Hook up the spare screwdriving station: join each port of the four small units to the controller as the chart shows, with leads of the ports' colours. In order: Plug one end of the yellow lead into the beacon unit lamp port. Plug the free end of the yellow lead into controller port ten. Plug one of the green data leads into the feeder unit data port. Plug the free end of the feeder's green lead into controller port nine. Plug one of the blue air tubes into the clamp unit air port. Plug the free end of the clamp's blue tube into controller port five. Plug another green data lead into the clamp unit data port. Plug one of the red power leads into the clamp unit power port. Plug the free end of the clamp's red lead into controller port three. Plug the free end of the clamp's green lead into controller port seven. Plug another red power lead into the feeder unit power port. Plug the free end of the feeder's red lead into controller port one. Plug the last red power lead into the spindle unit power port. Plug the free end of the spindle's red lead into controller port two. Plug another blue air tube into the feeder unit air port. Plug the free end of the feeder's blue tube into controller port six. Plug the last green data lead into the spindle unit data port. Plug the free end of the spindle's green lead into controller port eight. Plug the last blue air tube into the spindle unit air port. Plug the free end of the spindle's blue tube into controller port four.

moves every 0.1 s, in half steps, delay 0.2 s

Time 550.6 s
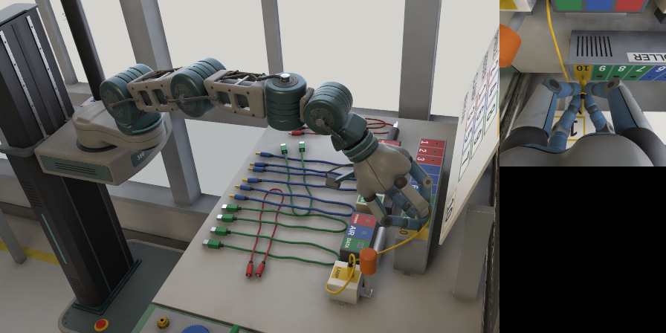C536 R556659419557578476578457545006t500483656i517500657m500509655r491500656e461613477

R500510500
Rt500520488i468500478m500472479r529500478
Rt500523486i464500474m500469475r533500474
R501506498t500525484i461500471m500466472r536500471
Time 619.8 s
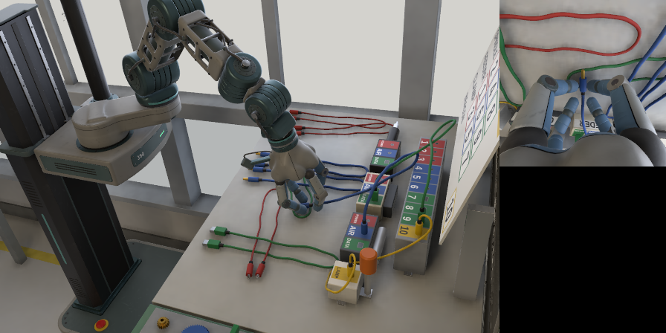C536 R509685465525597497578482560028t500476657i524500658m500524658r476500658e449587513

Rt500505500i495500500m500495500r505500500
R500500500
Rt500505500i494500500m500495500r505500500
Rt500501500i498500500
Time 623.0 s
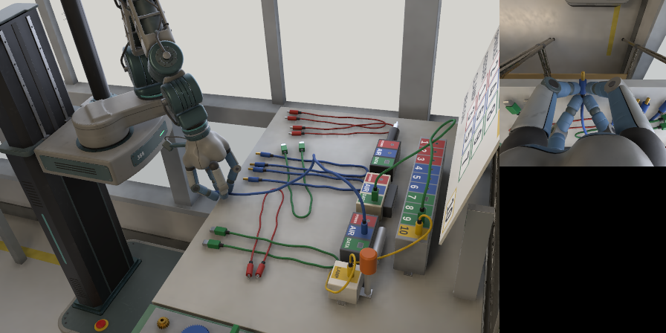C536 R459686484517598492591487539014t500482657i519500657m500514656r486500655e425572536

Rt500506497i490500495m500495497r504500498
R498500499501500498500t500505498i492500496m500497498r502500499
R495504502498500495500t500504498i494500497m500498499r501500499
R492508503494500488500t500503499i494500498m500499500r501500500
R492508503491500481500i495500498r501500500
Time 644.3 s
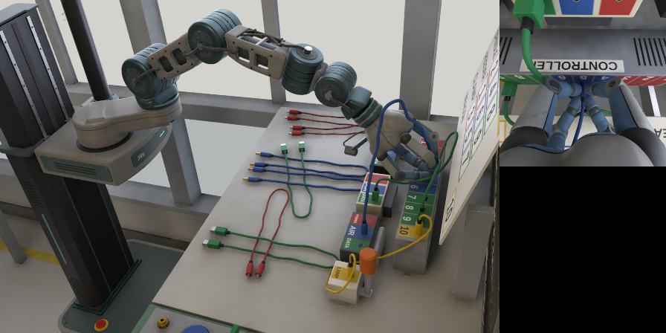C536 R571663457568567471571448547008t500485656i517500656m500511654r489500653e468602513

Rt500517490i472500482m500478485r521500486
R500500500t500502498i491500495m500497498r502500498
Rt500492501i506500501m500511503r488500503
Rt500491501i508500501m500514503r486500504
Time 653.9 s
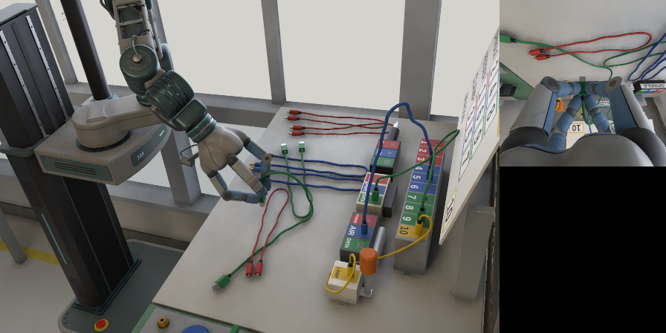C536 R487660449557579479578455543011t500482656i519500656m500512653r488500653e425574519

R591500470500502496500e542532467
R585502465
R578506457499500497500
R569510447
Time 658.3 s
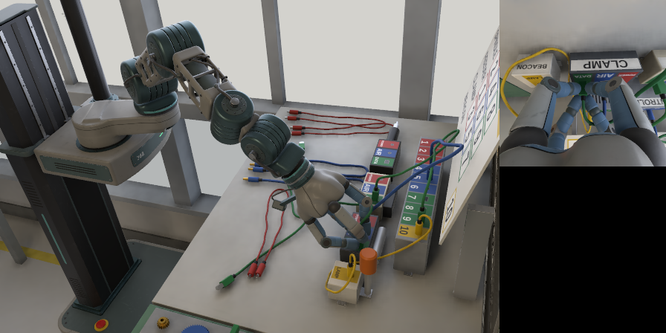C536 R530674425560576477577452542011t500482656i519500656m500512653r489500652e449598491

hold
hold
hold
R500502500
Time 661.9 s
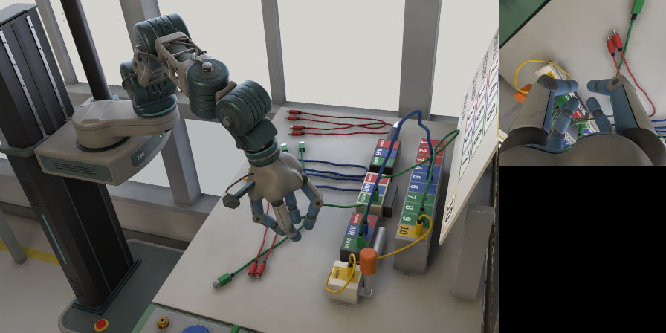C536 R499664426524597492504507600028t500476657i524500657m500524657r476500657e444592489

R475502501490470517500e511508523
R471512500493470519500
R463528498498474519500
R460550496507482519500
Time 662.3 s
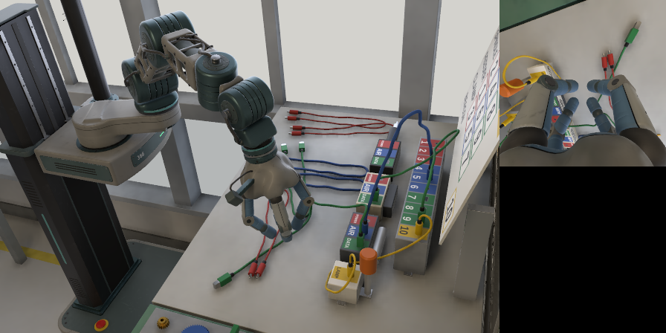C536 R493665426514598489480514597028t500476657i524500657m500524657r476500657e446593493

R457562497513490515500
R465560495515496511500
R475544497512498508500
R487522500506500505500
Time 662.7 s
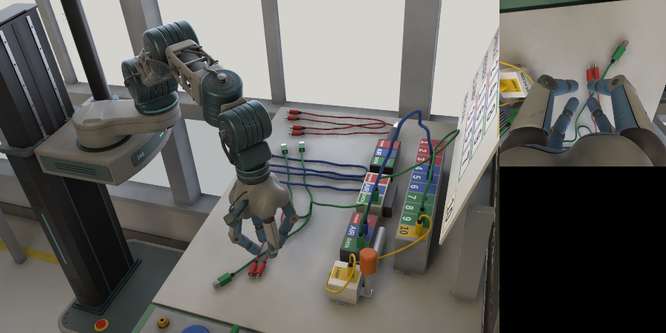C536 R484676425503600496468505594028t500476657i524500657m500524657r476500657e447597491

hold
R500500500
hold
Rt500505500i495500500m500495500r505500500
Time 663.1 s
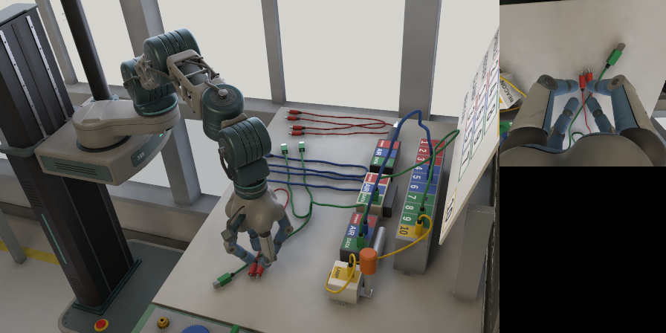C536 R482680425500600500467500594028t500476657i524500657m500524657r476500657e448600487

R499502497
R499506493500498500500t500505500i495500500r505500500
R498508490t500505500i495500500m500495500r505500500
R499508493500498500500t500505500i495500500m500495500r505500500
R498508495500496500500t500505500i495500500m500495500r505500500
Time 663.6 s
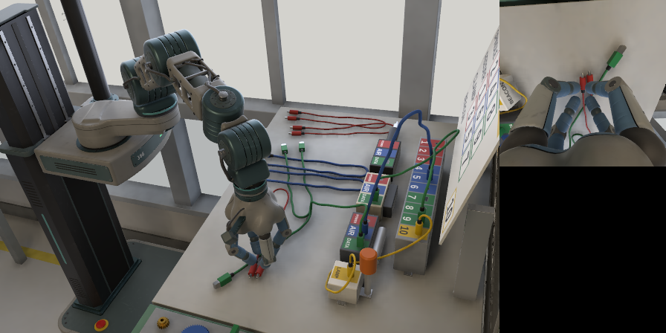C536 R482681424500600500467500594019t500481657i519500657m500519657r481500657e448600486

R499506493t500505500i495500500m500495500r505500500
R498506490500498500500t500505500i495500500m500495500r505500500
R499506493t500505500i495500500m500495500r505500500
R499504497t500506500i494500500m500495500r505500500
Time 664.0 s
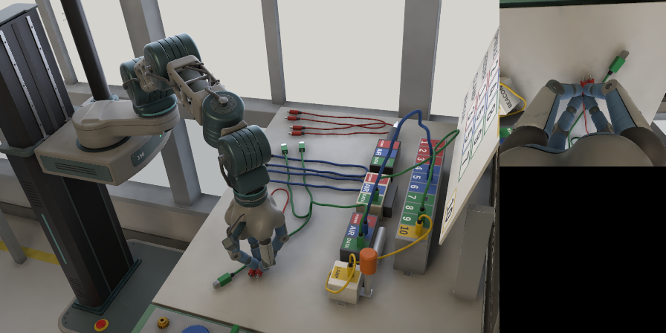C536 R482682423500600500465500594007t500488658i513500658m500513657r487500658e448601485

R500502500t500506499i494500499m500494499r506500499
R500506500t500504498i494500498m500495498r506500498
R501510498t500507497i491500496m500492496r509500496
R501508489m500492496
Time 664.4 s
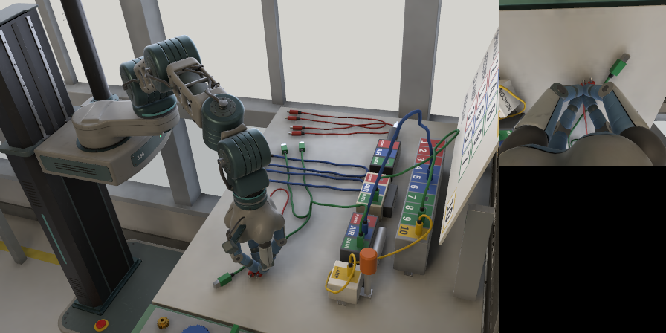C536 R481683422500600500464500593002t500490659i512500659m500511659r488500659e448602484

R501508478t500507497
R503508470
R504510469
R503510470i492500496r508500496
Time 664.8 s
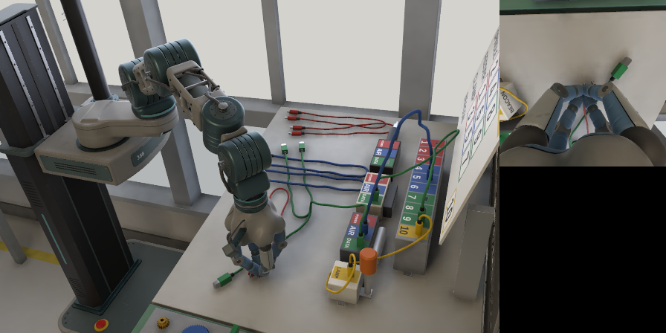C536 R482683420500600500464500593001t500490659i511500659m500511658r489500659e448603482

R502508472t500506497i493500496r507500496
R501502483t500501498i498500497m500498498r502500497
R502490496t500492498i507500498m500507499r493500498
R503486508t500485499i513500499m500513499r487500499
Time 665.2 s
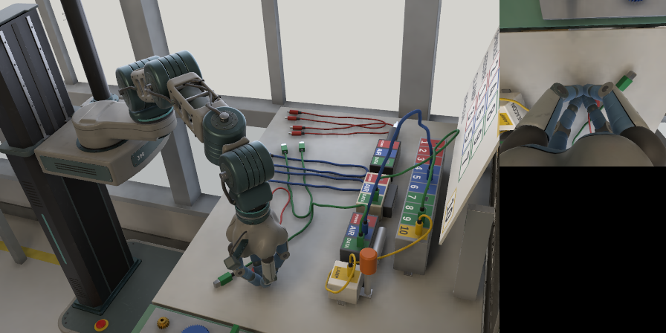C536 R482684414499600501464499593001t500490659i511500659m500510658r488500659e448607476

R503490512t500487499
R504492515t500492500i508500500r492500500
R503494517m500504500
R503498512500498500500
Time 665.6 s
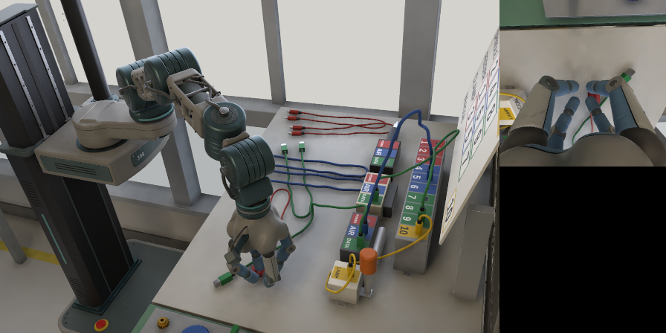C536 R483682415500600500464500593026t500477657i523500658m500521657r477500658e448606477

hold
Rt500501500
Ri499500500r501500500
R501498503
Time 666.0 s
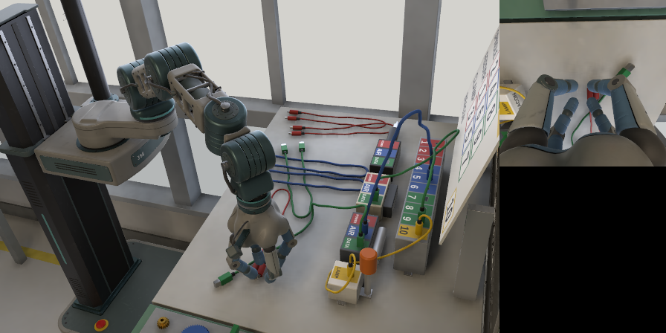C536 R483682417500600500464500593029t500476657i524500658m500524657r475500657e448604479

R502498519500496500500t500503499i494500498m500495498r505500498e499478511
R504496539500488500500t500503500i497500500m500497500r503500500e493444519
R506492562500482500500t500503499i496500499m500496499r504500499e484414524
R503492579500478500500t500501501i500500501m500500501r500500501e476410528
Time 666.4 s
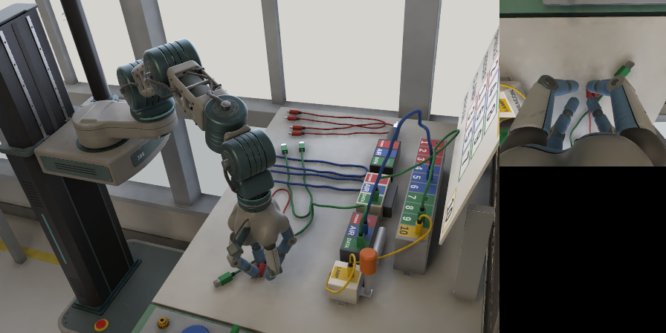C536 R484682420500600500461500592025t500478657i522500657m500522657r478500657e448603480

R501492587500476500500t500502499i496500499m500497499r503500499e471424533
R501492591502476501500t500499501i501500501m500501501r499500501e472442536
R503494592503476499500t500499500e475456535
R504494590503476499500e477464535
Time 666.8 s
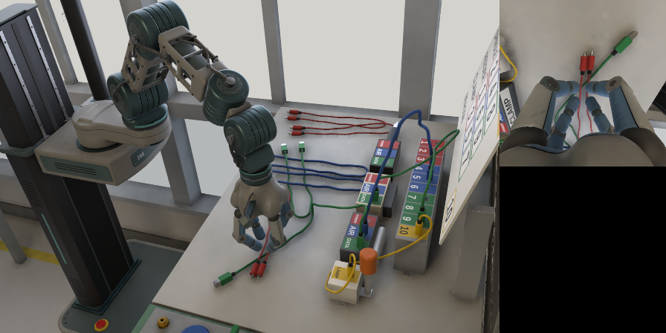C536 R485680437500600499447501585021t500480657i519500657m500520657r480500657e444585486

R504496586502476501500i501500500e479472534
R504502577502478501500e484480530
R501520554502484501500e498492514
R502534528502492501500e509504500
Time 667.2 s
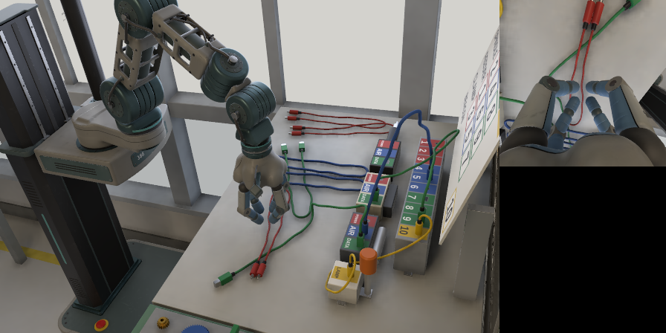C536 R486679456500600499432501574023t500479657i521500658m500521657r479500658e439577495

R502538510
R499530502
R497516501
hold
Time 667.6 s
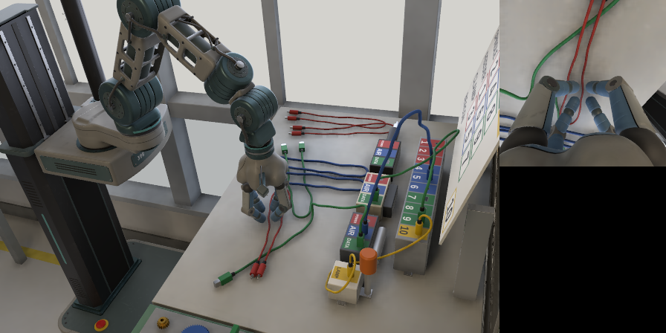C536 R486685461500600500429500570023t500479657i521500657m500521657r479500658e440577496

hold
Rt500505500i495500500m500495500r505500500
hold
Rt500505500
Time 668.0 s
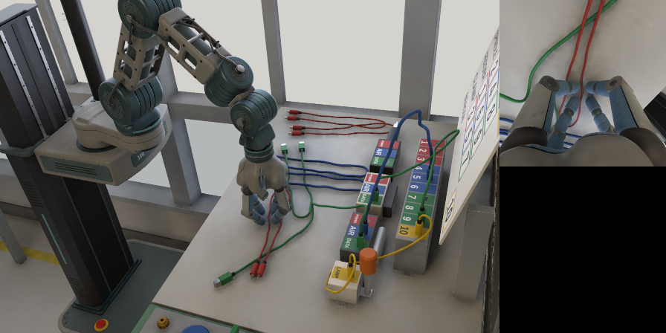C536 R486687461500600500429500570023t500479657i521500657m500521657r479500657e440577495

Rt500502499i496500498m500495498r505500498
R500498500t500504498i494500497m500493497r507500497
R497482505500508500500t500500501i500500501m500499500r501500500
R494462513500516500500t500499501i501500501m500502501r498500501
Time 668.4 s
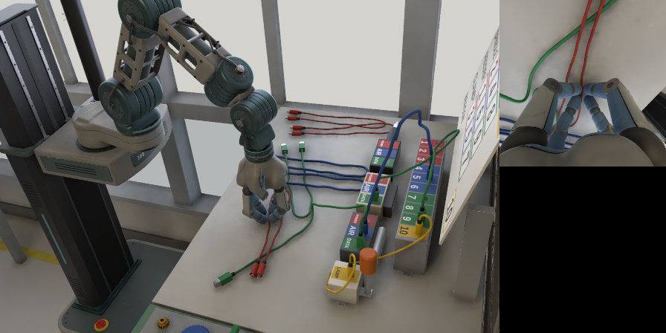C536 R486687461500600500429500570012t500484657i515500657m500515657r485500657e440577495

R489454524500520500500
R484458534500522500500
R479472545500522500500
R473484552500520500500
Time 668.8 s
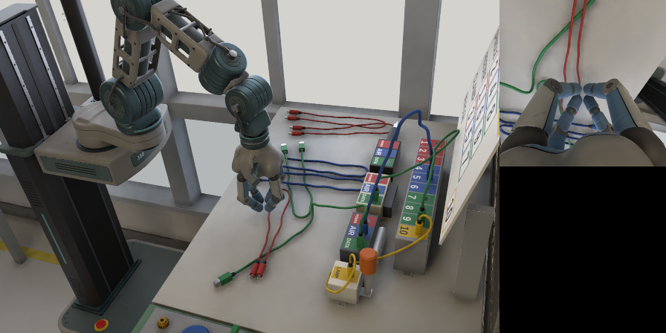C536 R484679465500600500437500578012t500484657i515500657m500515657r485500657e437574499

R472500551502518501500
R472514546501518503500
R478530536501518503500
R484538530500518500500
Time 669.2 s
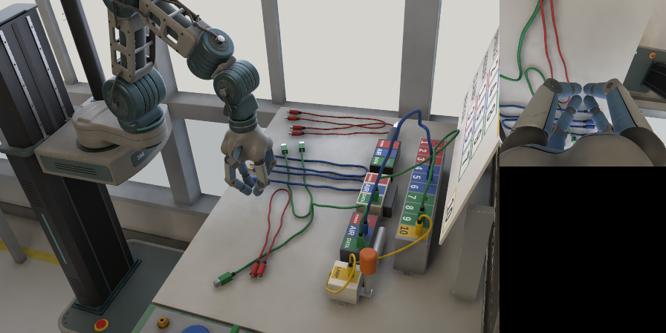C536 R478677475501600500450500586013t500484657i515500657m500516657r484500657e430570508

R487540523500516500500
R488536516500514500500t500494500i507500500m500506500r493500500
R493522510t500492500i509500500m500509500r491500500
hold
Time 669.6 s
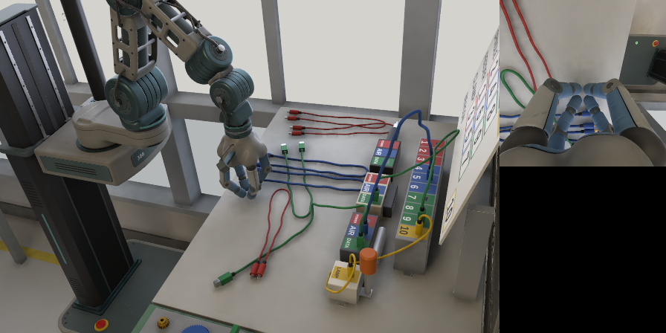C536 R475685481500600500461500592013t500484657i515500657m500516657r484500657e431570510

hold
R501498498
R501482498
R500466500
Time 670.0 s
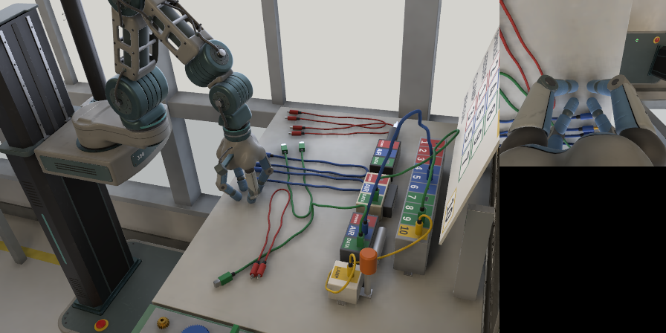C536 R474687482500600500463500593029t500476657i524500657m500524657r476500657e432570510

R500460500
R500466500
R500480500
hold
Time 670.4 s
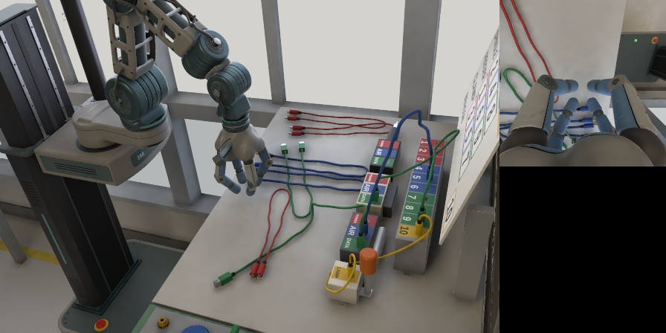C536 R474680482501600500463501593029t500476657i524500657m500525657r476500657e428569512

hold
hold
R506500487500494500500t500502499i498500499m500498499r502500499
R512500475500486500500t500504498i494500498m500494498r506500498
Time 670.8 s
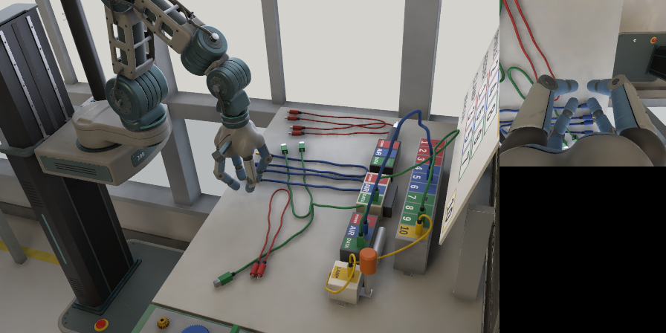C536 R474678482500600500463500593029t500476657i524500657m500525657r476500657e427568513

R521500461502478501500t500501500i499500500m500499500r501500500
R527500453500472500500t500503499i496500498m500496498r504500498
R530500446500470500500i497500499m500497499r503500499
R531500444500468500500t500500501i500500501m500500501r500500501
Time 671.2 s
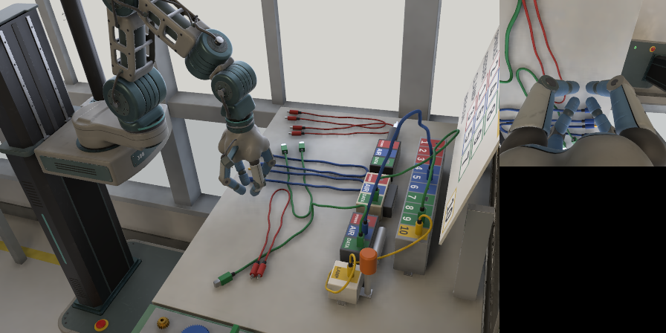C536 R478678476500600500452500588024t500478657i521500656m500522656r479500656e429569509

R528504445500470500500t500499500i500500501m500500501r500500501
R526508450499472497500t500501500i498500500m500498500r502500500
R517524468499482497500t500501500i501500500m500501500r499500500
R508538484498492499500t500503500i497500499m500497499r503500499
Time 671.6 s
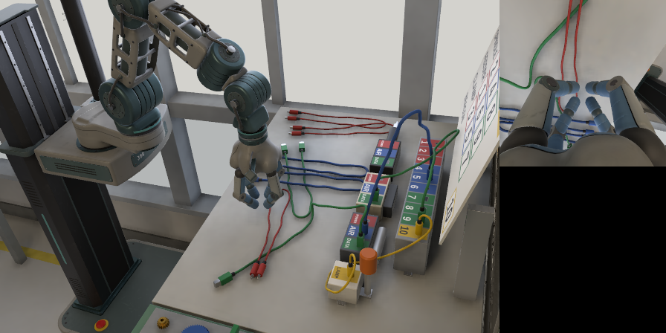C536 R484679464499600501433499575022t500479657i520500656m500520656r480500656e435573500

R504538495t500498501i503500501m500503501r497500501
R502528501t500501499i497500499m500497499r503500499
R499514502t500498501i502500502m500502502r498500502
R500504500
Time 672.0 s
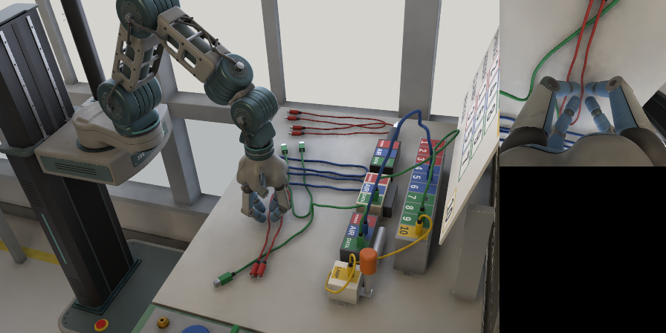C536 R486686461500600500429500570021t500480657i519500656m500520656r480500656e439577495

hold
Rt500504501i496500501m500496501r504500501
Ri496500500
Rt500502499i497500499m500497499r503500499
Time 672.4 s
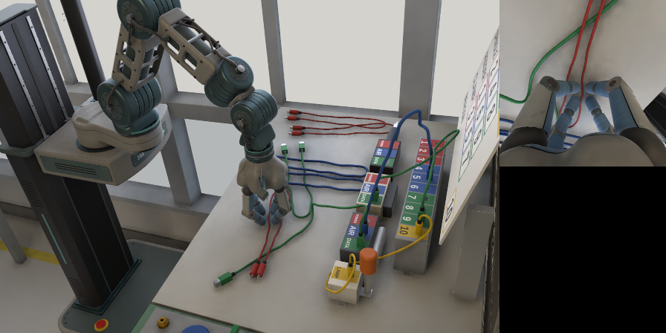C536 R486687461500600500429500570022t500479657i520500657m500520657r480500657e440577495

Rt500505498i492500497m500492497r508500497
R497502501
R494502513500506500500
R487500527500514500500t500498502i504500502m500503502r497500502
